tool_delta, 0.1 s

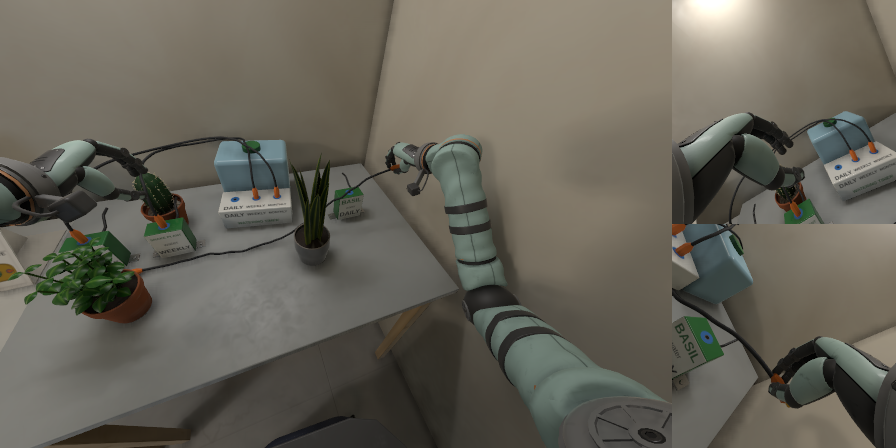R 180 327 528, 2 87 49, -54 -41 74, 8, tips 13 31 103, 20 52 105, 4 52 104. L -290 224 281, 18 82 55, 33 47 -82, 28, tips 13 -19 105, 20 -60 106, 6 -60 105. Base. Head -16 34. Camera 516, 5 73 69, 100 -6 0

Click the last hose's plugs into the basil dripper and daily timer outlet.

R489522458483496505492t502519492i498490496m500491496 L500500500t500500500i500500500m500500500 B500500500
